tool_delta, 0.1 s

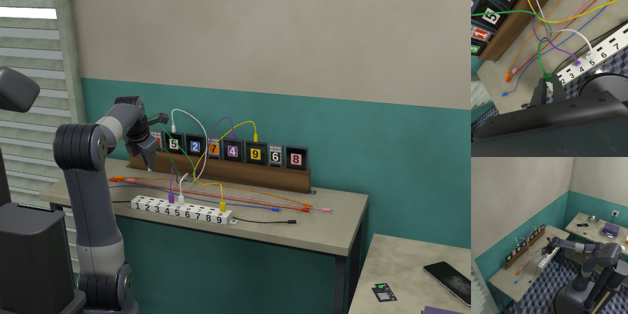R -271 637 1513, 11 89 45, 73 24 -64, 15. Base. Camera 1639, -1 38 92, 100 2 0

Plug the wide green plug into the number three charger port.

R497518509498511487486 B500500500
